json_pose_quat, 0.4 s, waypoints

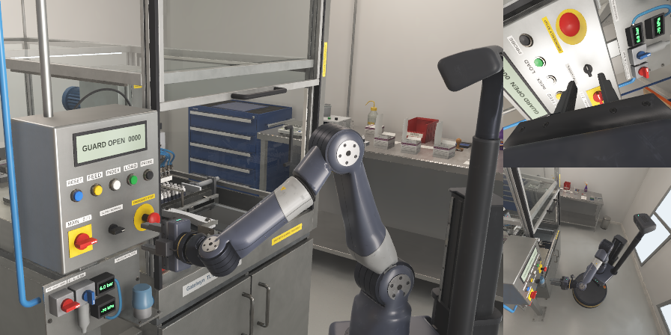R 619 -68 1158, 65 -75 -9, 0 12 -99, 40. Camera 604 1168 1656, -17 -95 -26, -98 17 3
{"arm": {"position": [0.619, -0.068, 1.158], "rotation": [0.260, -0.232, 0.701, -0.622], "gripper": 0.040}}

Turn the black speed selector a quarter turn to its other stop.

{"arm": {"position": [0.633, -0.066, 1.157], "rotation": [0.261, -0.281, 0.655, -0.651]}}
